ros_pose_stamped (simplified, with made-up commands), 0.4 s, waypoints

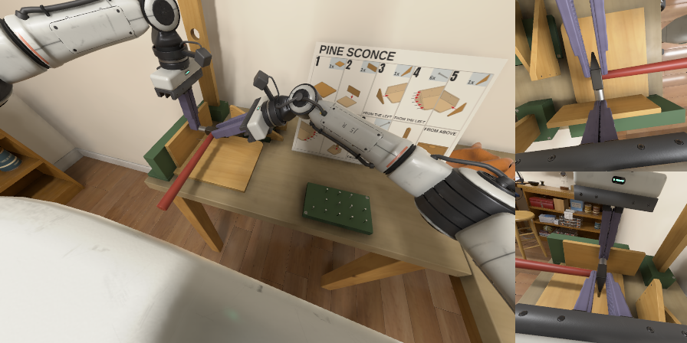R 486 271 88, -6 87 -49, 100 7 0, 21. L 482 350 92, 0 3 -100, -100 -5 0, 1. Base. Head 20 52. Camera 141 24 416, 58 21 -79, 34 -94 0
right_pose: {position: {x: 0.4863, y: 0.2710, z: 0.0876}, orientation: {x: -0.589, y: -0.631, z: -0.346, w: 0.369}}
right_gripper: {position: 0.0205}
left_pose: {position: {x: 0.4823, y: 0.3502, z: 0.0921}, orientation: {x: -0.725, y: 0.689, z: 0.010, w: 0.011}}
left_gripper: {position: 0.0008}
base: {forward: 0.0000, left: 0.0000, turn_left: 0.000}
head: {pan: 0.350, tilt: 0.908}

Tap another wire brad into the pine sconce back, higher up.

right_pose: {position: {x: 0.4832, y: 0.2799, z: 0.0894}, orientation: {x: -0.585, y: -0.628, z: -0.348, w: 0.376}}
right_gripper: {position: 0.0002}
left_pose: {position: {x: 0.4820, y: 0.3511, z: 0.0911}, orientation: {x: -0.725, y: 0.689, z: 0.013, w: 0.013}}
left_gripper: {position: 0.0338}
base: {forward: 0.0000, left: 0.0001, turn_left: 0.001}
head: {pan: 0.348, tilt: 0.908}
